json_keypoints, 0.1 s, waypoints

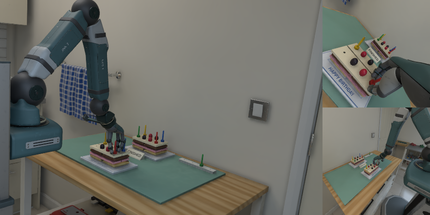R 479 27 98, 1 -5 -100, 99 11 1, 22, tips 15 28 124, 24 66 126, 6 64 125. Base. Camera -469 -996 572, 76 63 -19, 65 -75 10
{"arm": {"points": [477.7, 33.8, 217.6, 458.4, 25.2, 97.6, 499.8, 29.7, 97.9], "thumb": [14.9, 28.1, 124.4], "index": [24.2, 65.6, 125.9], "middle": [6.2, 63.8, 124.8]}, "base": [0.0, 0.0, 0.000]}

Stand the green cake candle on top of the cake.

{"arm": {"points": [477.5, 33.6, 217.9, 458.1, 25.3, 97.9, 499.9, 29.8, 98.2], "thumb": [15.0, 27.6, 124.4], "index": [24.2, 66.4, 125.4], "middle": [6.2, 64.1, 124.8]}}
